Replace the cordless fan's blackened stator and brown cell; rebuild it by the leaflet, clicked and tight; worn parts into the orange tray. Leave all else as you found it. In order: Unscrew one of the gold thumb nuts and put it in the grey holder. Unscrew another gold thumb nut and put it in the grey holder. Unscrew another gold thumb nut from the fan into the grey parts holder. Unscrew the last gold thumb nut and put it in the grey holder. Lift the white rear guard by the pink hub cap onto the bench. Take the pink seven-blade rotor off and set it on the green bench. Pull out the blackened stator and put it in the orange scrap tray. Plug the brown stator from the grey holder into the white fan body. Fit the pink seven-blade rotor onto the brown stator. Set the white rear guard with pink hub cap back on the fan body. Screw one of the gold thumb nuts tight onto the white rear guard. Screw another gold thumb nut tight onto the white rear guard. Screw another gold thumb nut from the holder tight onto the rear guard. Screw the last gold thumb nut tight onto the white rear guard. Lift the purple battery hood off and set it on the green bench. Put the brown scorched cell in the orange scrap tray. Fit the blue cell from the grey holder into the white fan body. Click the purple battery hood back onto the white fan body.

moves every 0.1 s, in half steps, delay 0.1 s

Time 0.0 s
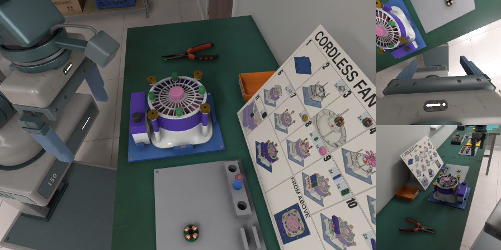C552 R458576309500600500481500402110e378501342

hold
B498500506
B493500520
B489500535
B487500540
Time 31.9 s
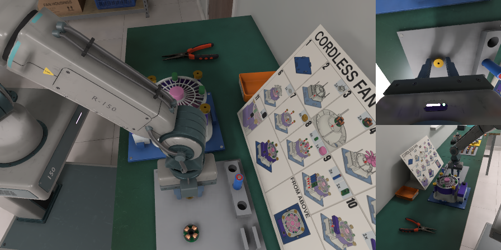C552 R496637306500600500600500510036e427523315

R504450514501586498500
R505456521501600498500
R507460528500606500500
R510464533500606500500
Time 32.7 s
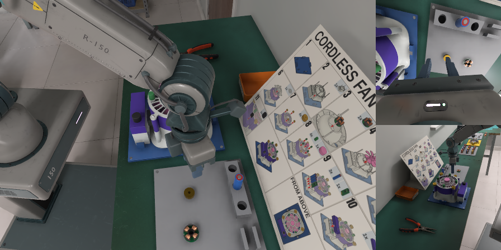C552 R498619316500600500531500405036e423516331

R510464533500606500500
R511464536500606500500
R509464535500606500500
R509466535501606498500
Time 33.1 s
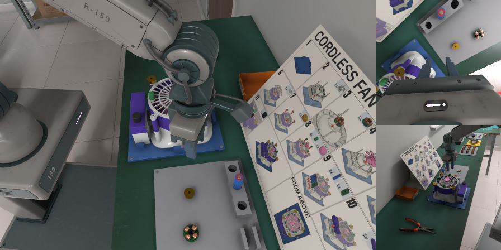C552 R500612323500600500455500411036e422514339

R509468535501606498500
R508472537500606500500
R510476537500606500500
R511480540500606500500
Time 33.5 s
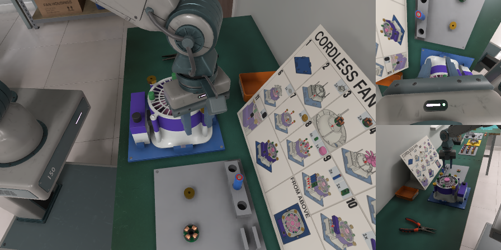C552 R502605330500600500405500468036e421514346

R511484542501608498500
R511492546501608498500
R513498547501606498500
R511504540500600500500
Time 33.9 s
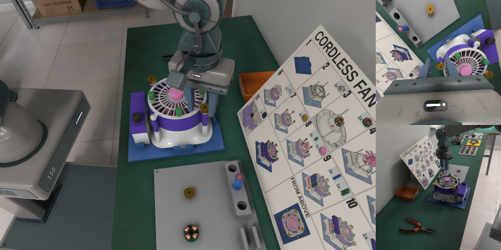C552 R504602339500600500411500545036e421514353

R508508530500590500500
R504510518500564500500
R501506509501530498500
hold
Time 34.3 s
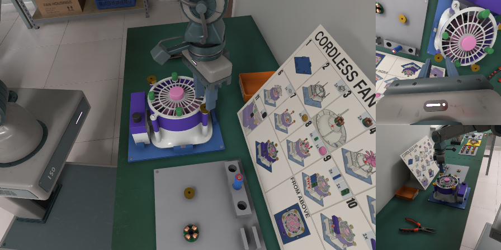C552 R506603346500600500454500589036e423516359

R501500498500500500500
hold
R500500500
R498506499500500500497
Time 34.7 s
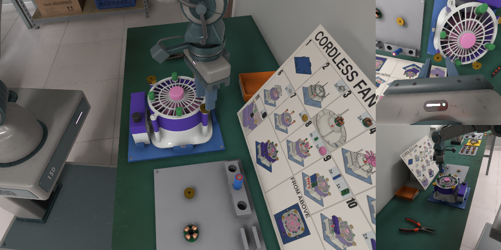C552 R506604346500600500457500590036e423516359

R501518498
R503528499
R503530499
R501524498
